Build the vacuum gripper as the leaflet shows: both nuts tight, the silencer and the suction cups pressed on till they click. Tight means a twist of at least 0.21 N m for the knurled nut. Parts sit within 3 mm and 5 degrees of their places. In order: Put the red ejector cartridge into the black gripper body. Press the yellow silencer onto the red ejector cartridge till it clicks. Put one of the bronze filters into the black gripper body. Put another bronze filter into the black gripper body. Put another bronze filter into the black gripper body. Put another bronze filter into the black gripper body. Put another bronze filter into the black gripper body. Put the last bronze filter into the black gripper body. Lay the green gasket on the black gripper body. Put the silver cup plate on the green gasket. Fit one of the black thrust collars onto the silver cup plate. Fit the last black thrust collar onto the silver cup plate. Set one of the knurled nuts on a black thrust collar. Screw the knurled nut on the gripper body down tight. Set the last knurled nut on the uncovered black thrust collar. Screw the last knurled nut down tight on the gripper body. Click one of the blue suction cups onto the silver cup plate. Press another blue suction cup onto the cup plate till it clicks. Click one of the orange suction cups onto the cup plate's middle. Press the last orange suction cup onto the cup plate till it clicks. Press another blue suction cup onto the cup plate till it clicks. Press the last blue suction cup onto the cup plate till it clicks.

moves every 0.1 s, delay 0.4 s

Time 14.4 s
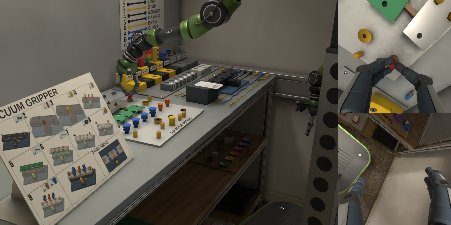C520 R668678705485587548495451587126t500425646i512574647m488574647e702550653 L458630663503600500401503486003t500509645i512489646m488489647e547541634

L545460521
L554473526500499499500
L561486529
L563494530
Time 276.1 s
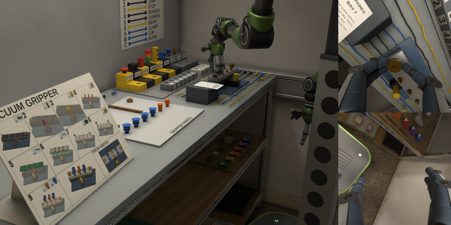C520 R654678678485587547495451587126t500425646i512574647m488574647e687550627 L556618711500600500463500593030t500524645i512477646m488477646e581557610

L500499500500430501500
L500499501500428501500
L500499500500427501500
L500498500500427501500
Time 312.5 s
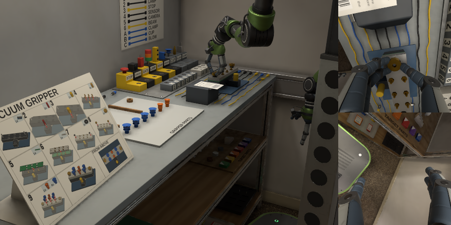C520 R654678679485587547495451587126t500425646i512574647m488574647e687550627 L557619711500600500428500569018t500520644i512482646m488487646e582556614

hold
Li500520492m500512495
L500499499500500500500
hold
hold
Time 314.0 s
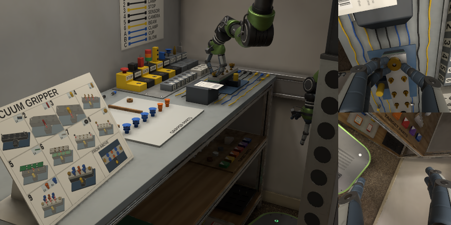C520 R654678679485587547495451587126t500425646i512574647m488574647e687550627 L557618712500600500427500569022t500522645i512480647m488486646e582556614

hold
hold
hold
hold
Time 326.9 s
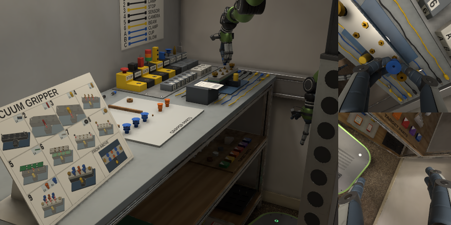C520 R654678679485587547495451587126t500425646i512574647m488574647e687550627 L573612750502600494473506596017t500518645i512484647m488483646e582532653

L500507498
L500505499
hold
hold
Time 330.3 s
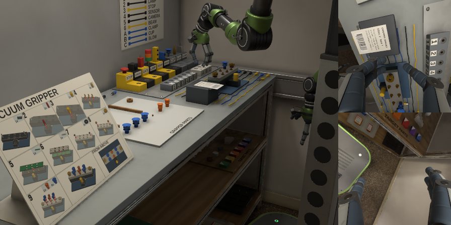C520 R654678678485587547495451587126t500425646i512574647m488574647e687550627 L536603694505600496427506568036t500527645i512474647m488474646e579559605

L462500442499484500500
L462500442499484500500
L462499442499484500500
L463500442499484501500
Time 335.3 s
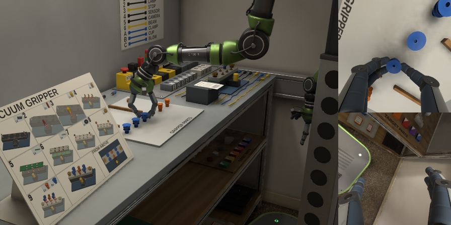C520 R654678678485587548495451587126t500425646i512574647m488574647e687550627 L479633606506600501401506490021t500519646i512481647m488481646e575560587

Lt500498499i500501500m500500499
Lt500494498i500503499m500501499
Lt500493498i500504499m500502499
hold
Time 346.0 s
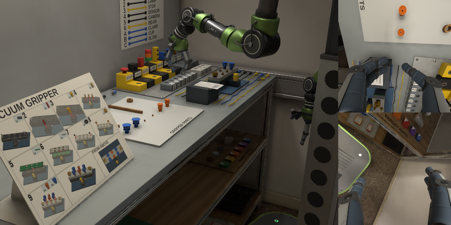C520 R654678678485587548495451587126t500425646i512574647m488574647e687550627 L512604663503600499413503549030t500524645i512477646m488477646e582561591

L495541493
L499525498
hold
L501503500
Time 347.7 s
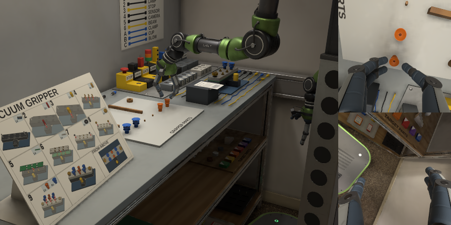C520 R654678678485587548495451587126t500425646i512574647m488574647e687550627 L500627649502600499406502533030t500524645i512477646m488477646e582561589

L501514499
L501511500
L501508500
hold
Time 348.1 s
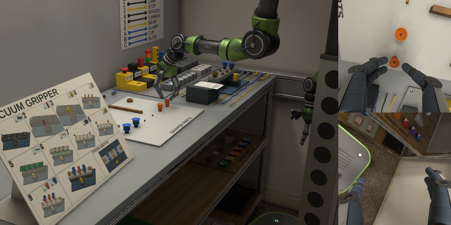C520 R654678678485587548495451587126t500425646i512574647m488574647e687550627 L500629649502600499406502533030t500524645i512477646m488477646e581561589

hold
hold
Lt500496500i500504500m500503500
Lt500495500m500504500
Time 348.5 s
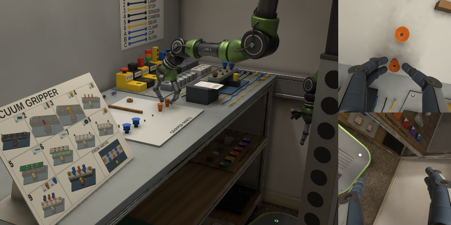C520 R654678678485587548495451587126t500425646i512574647m488574647e687550627 L500633649502600499406502533030t500524645i512477646m488477646e581561589

Lt500495500i500505500
Lt500495500i500505500m500504500
Lt500495500i500505500m500504500
Lt500495500i500505500m500504500
Lt500495500i500505500m500504500
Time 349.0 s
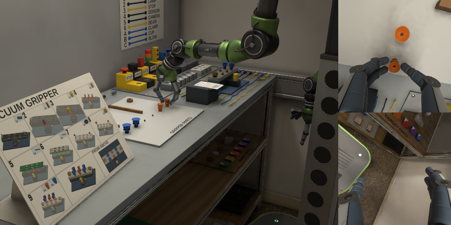C520 R654678678485587548495451587126t500425646i512574647m488574647e687550627 L500634649502600499406502533023t500521645i512480646m488480646e581561589

Lt500499500i500501500m500504500
Lt500501500i500499500m500504501
Lm500504500
Lt500497499i500502499m500500499
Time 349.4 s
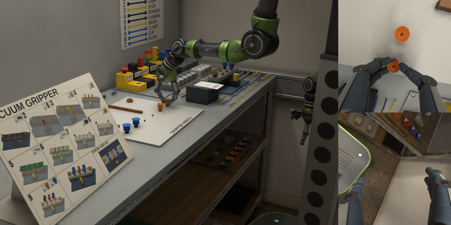C520 R654678678485587548495451587126t500425646i512574647m488574647e687550627 L500633649502600499406502533014t500516646i512485647m488484646e581561589

Lt500493498i500505499m500501499
Lt500491497i500506498m500503498
Lt500494498
Lt500494498i500506498m500505498
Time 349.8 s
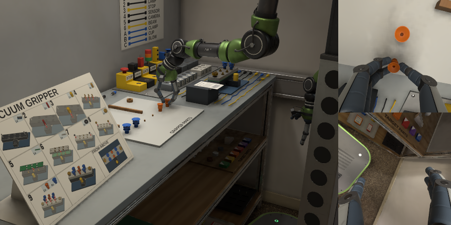C520 R654678678485587548495451587126t500425646i512574647m488574647e687550627 L500633649502600499406502533014t500517646i512484647m488487647e581561589

L500493500
L500481500
L501464500500501500500m500504499
L502448502500503500500
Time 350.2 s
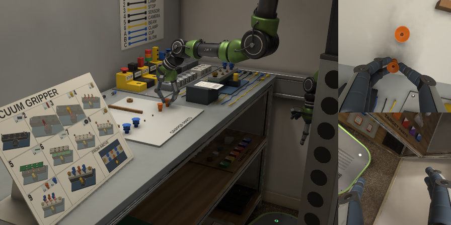C520 R654678678485587548495451587126t500425646i512574647m488574647e687550627 L500634649502600499406502533011t500514645i512485647m488486646e581561589

L506438506500506500500
L512435514500507500500t500494498i500506498m500505499
L520443525500508499500t500493497i500507498m500506498
L529455537500508499500t500492497
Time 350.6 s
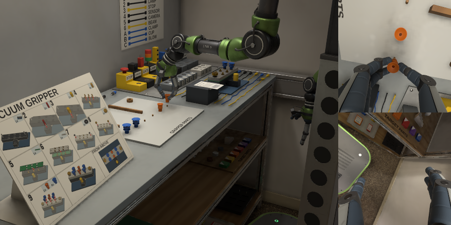C520 R654678678485587548495451587126t500425646i512574647m488574647e687550627 L500626649502600499406502534011t500514645i512485647m488487646e582561589

L536470546500508499500
L540483552500508500500i500508497
L542492554500508500500
L543498555500508500500t500495498i500506498m500504498
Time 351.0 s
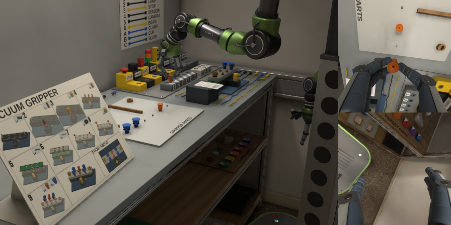C520 R654678678485587548495451587126t500425646i512574647m488574647e687550627 L504606655502600499409502541010t500514645i512486647m488487646e582561589

L544499555500508499500
L543499556500508499500t500494498m500505498
L543499556500508499500t500494498i500505498m500504499
L543500555501508500500i500506498
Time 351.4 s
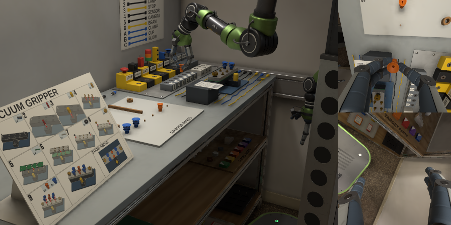C520 R654678678485587548495451587126t500425646i512574647m488574647e687550627 L517600672502600499413502550010t500514645i512486647m488487646e580560593

L544500555501508500500t500493497m500505498
L544499555501508500500t500494498m500505498
L544499555501508499500t500495498i500505498m500504498
L543499555501508499500t500494498i500506498
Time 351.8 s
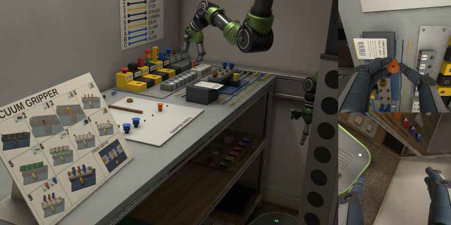C520 R654678678485587548495451587126t500425646i512574647m488574647e687550627 L531600691502600498418503557011t500514645i512486647m488487646e579559603

L543500555501508500500t500493497i500507497m500505498
L543500555500508500500t500492497m500506498
L542507553500507500500
L539517549501506500500
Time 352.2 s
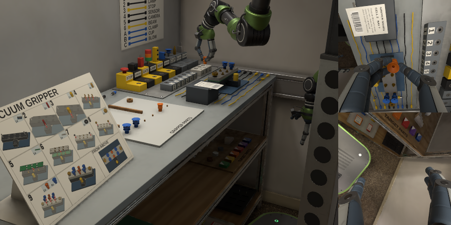C520 R654678678485587548495451587126t500425646i512574647m488574647e687550627 L544600708502600498423502564011t500514645i512486647m488487646e579556615

L531527538501504500500
L521530524
L510525511
L503515502
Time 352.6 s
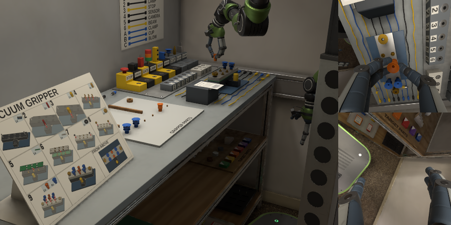C520 R654678679485587547495451587126t500425646i512574647m488574647e687550627 L559602729501600498430503571010t500514645i512486646m488487646e581549630

L500506499
Lt500495499i500505499m500504499
hold
hold
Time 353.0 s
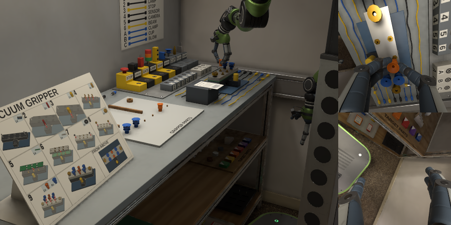C520 R654678679485587547495451587126t500425646i512574647m488574647e687550627 L566611738501600498432503573010t500514645i512486646m488487646e583543640

Li500506498
hold
hold
hold
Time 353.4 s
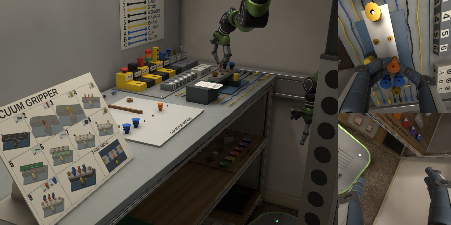C520 R654678679485587547495451587126t500425646i512574647m488574647e687550627 L566612737501600498432502573011t500514646i512486647m488487646e583543640

hold
L500499498
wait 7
L500500499499500499500
L500502500
L500503500
L500504499499500500500
L500504499
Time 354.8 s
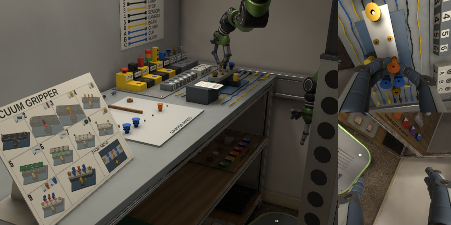C520 R654678679485587547495451587126t500425646i512574647m488574647e687550627 L566612737501600498432502573011t500514646i512486647m488487646e583543640

L500505498
L500506499
L500506499
L500506499
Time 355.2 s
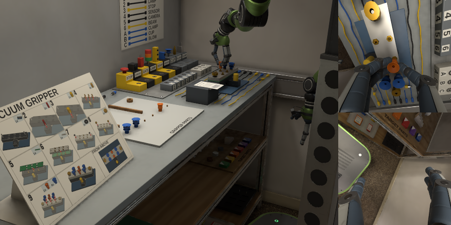C520 R654678679485587547495451587126t500425646i512574647m488574647e687550627 L566613738502600497432504573011t500514646i512486647m488487646e583542641

L500505499
hold
Lt500494498i500506498
Lt500493497i500507497m500505498
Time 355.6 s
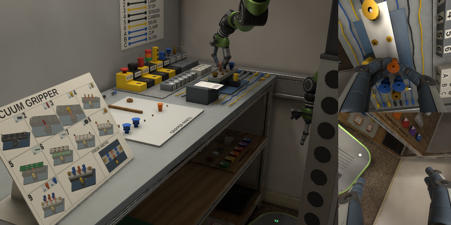C520 R654678679485587547495451587126t500425646i512574647m488574647e687550627 L566616738502600496432504573011t500514646i512486647m488487646e583541642

Lt500492497i500508497
hold
Lt500494498i500506498m500504499
L500500498t500498500i500502500m500501500
L500499498t500501500i500499500m500499500
Lt500502500i500498500m500498500
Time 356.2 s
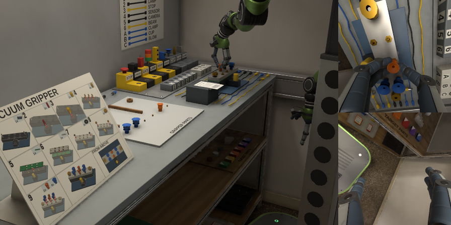C520 R654678678485587547495451587126t500425646i512574647m488574647e687550627 L566616738502600497432504573010t500514645i512486646m488487646e583541643

Lt500503500i500497500m500497500
Lt500504500i500496500m500496500
L500497498
L500486498t500503500
L499474496t500504500i500497500m500496500
L491467485501497500500t500505500i500496500m500495500
L480467471500495500500
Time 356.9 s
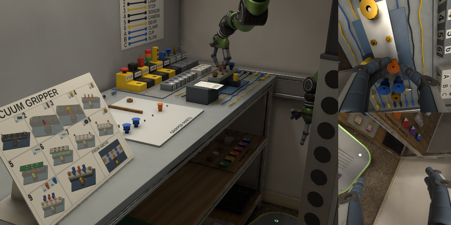C520 R654678679485587547495451587126t500425646i512574647m488574647e687550627 L566616738502600497432504573017t500517646i512483647m488484646e583541642

L470476456500492500500
L463485448500491500500
L460494443500491500500
L460498442500491500500
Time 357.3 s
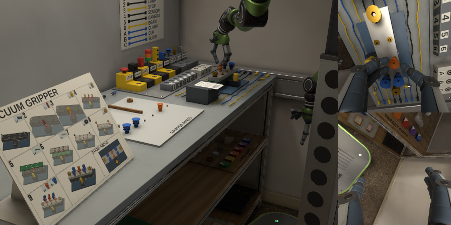C520 R654678679485587547495451587126t500425646i512574647m488574647e687550627 L565610737502600497431503573025t500522646i512479647m488480646e583543640

L460499442499491500500
L460499442499491500500
L460500442499491500500
L460500443500491500500
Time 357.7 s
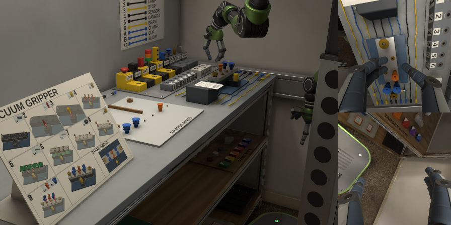C520 R654678679485587547495451587126t500425646i512574647m488574647e687550627 L556604724502600498426503567029t500524646i512477647m488477646e580551626

L460500443500491501500
L460500443500491501500
L460500443500491501500
L460500443500491500500
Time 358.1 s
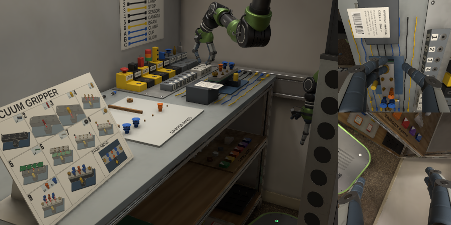C520 R654678678485587547495451587126t500425646i512574647m488574647e687550627 L541604702503600498418504558030t500524646i512477647m488477646e579557611

L460500443499491500500
L460500443499491501500
L460500443499491501500
L460499443500490501500
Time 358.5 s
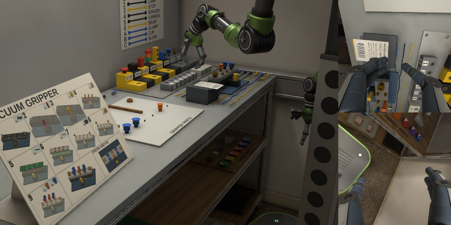C520 R654678678485587548495451587126t500425646i512574647m488574647e687550627 L527604683503600499413503549030t500524646i512477647m488477646e580560599

L460500444500490500500
L461503444500491501500
L463514447500491501500
L466527452499491501500
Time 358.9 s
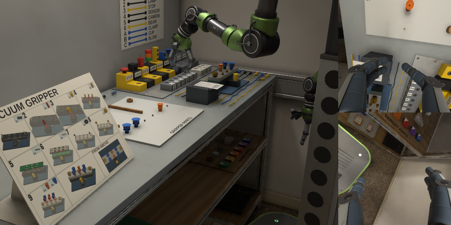C520 R654678678485587548495451587126t500425646i512574647m488574647e687550627 L514604664503600499408503539030t500524646i512477647m488477646e582561591

L474543463499493501500
L482553474499495501500
L491551486500497501500
L497541493
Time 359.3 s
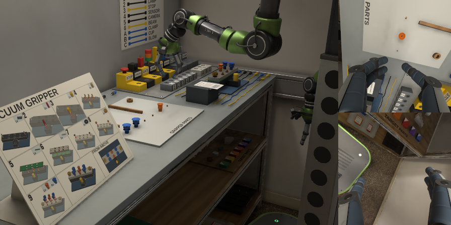C520 R654678678485587548495451587126t500425646i512574647m488574647e687550627 L501605645503600500404503529030t500524646i512477647m488477646e583561588

L500525498
hold
hold
hold
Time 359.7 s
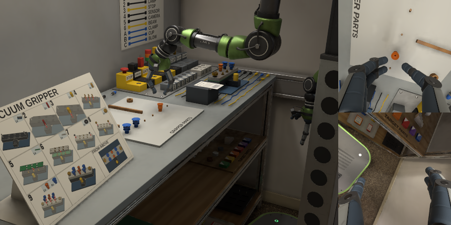C520 R654678678485587548495451587126t500425646i512574647m488574647e687550627 L494618635503600500403503523030t500524646i512477647m488477646e583561587

hold
hold
hold
hold
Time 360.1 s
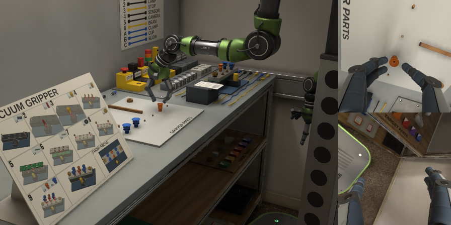C520 R654678678485587548495451587126t500425646i512574647m488574647e687550627 L493627634502600500402502522030t500524646i512477647m488477646e583561587

hold
L501500501
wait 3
L501505500
L501511500
L501515500
L500514500
L500511500
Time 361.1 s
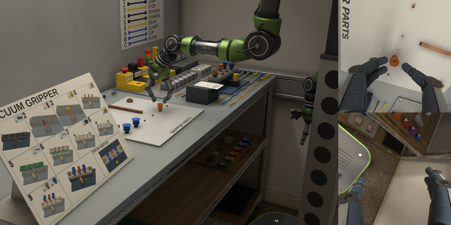C520 R654678678485587548495451587126t500425646i512574647m488574647e687550627 L493627634502600500402502522030t500524646i512477647m488477646e583561587

L500508500
hold
hold
hold
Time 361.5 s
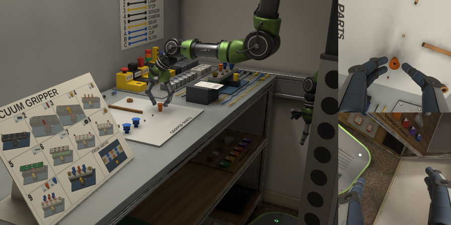C520 R654678678485587548495451587126t500425646i512574647m488574647e687550627 L493631635502600500402502522030t500524646i512477647m488477646e582561587

Lt500495500i500504500m500503500
Lt500494500i500505500m500504500
Li500505500
Lt500494500i500505500m500504501
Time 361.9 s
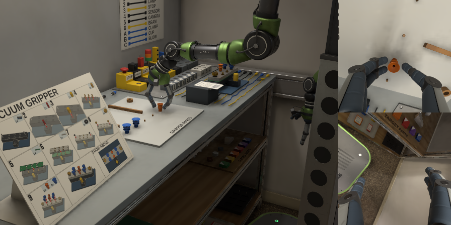C520 R654678678485587548495451587126t500425646i512574647m488574647e687550627 L493633635502600500402502522030t500524646i512477647m488477646e582561588

Lt500494500i500505500m500504501
Lt500494500i500505500m500505500
Lt500494500i500505500m500506500
Lt500500499i500501500m500506500
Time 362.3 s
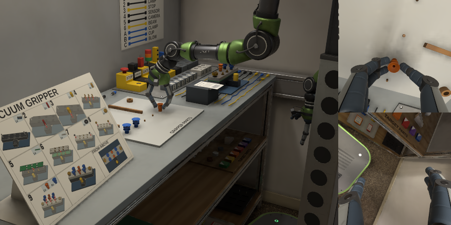C520 R654678678485587548495451587126t500425646i512574647m488574647e687550627 L493633635502600500402502522021t500519646i512481647m488480646e582561588

Lt500498499i500502499m500501499
Lt500494497i500504498m500502498
Lt500490497i500507498m500504498
Lt500491497i500506498
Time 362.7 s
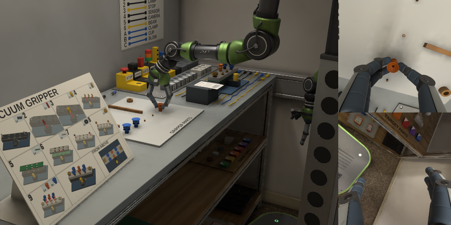C520 R654678678485587548495451587126t500425646i512574647m488574647e687550627 L493633635502600500402502522012t500514647i512485647m488485647e582561588

hold
Li500507497
Lm500505498
L501493499
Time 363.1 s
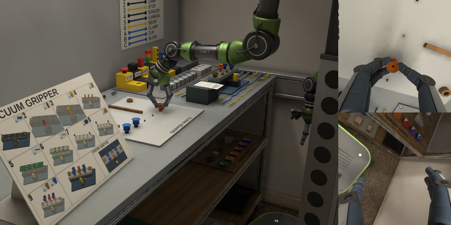C520 R654678678485587548495451587126t500425646i512574647m488574647e687550627 L493633635502600500402502522010t500513645i512485647m488486646e582561588

L501481499
L501465500500502500500
L502449502500505500500
L506440506500508500500
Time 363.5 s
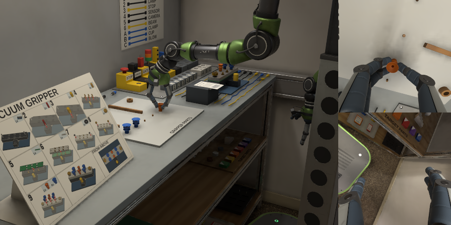C520 R654678678485587548495451587126t500425646i512574647m488574647e687550627 L493633635502600500402502522010t500513645i512485647m488486647e582561588

L511438512500509499500i500508497
L519444522500511499500t500492497i500509497m500506498
L528454532500513499500t500491497
L535468541500514500500
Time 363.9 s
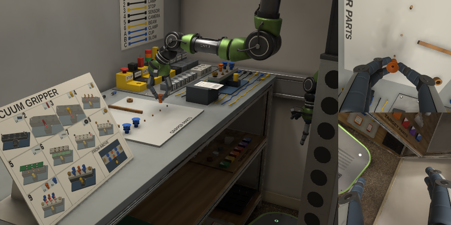C520 R654678678485587548495451587126t500425646i512574647m488574647e687550627 L493621635502600500403502525010t500513645i512485647m488486646e583561587

L541481547500515500500
L543491550500516500500
L544497551500516499500
L544499552500516499500
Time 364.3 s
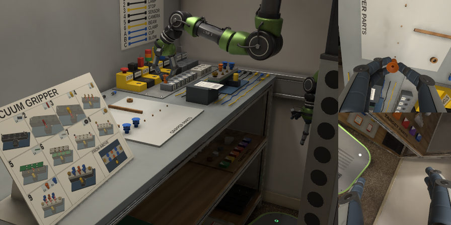C520 R654678678485587548495451587126t500425646i512574647m488574647e687550627 L500604643502600500407502537009t500513645i512485647m488487646e584561587

L544500552500516499500
L544500552501516499500
L544500552501516499500
L544500551501516499500
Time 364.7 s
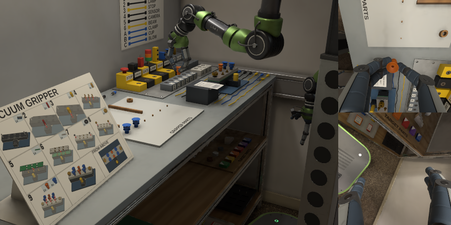C520 R654678678485587548495451587126t500425646i512574647m488574647e687550627 L512600657501600499414502551009t500512646i512485647m488487646e584561588

L544499552501516500500
L545499551501515500500
L545499551501515500500
L544499551501516499500
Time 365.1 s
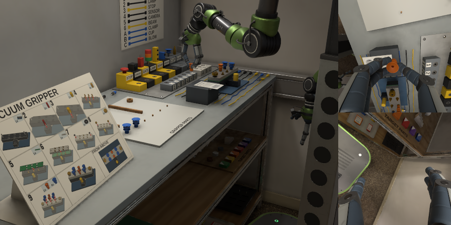C520 R654678678485587548495451587126t500425646i512574647m488574647e687550627 L526600675502600498425503566009t500512646i512485647m488487646e582561592

L544499551500516499500
L544499551500516499500
L544499551501516500500
L544500551501516500500
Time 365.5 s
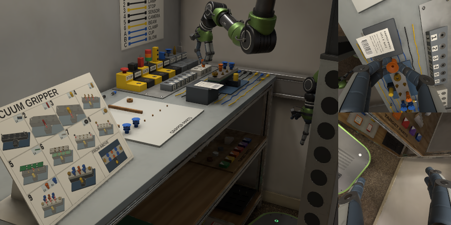C520 R654678678485587548495451587126t500425646i512574647m488574647e687550627 L542600695501600498440502580009t500512646i512485647m488487646e581559600

L544501551501516499500
L542508549501515499500
L540519545501512499500
L532527535501508500500
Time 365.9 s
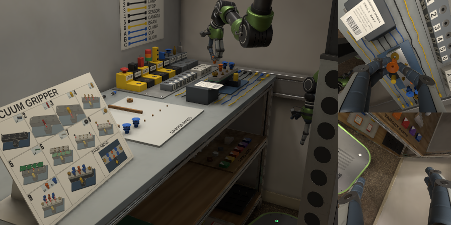C520 R654678678485587548495451587126t500425646i512574647m488574647e687550627 L557600712501600497456503590009t500512646i512485647m488487646e581557613

L520530522
L510525510
L503515502
hold
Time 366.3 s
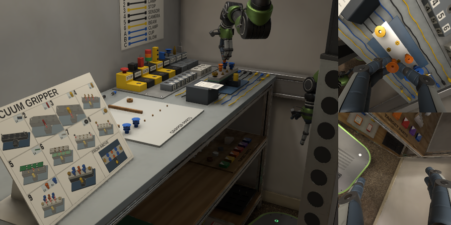C520 R654678679485587547495451587126t500425646i512574647m488574647e687550627 L569603727501600497470503595009t500512646i512485647m488487646e583551626

hold
hold
hold
hold
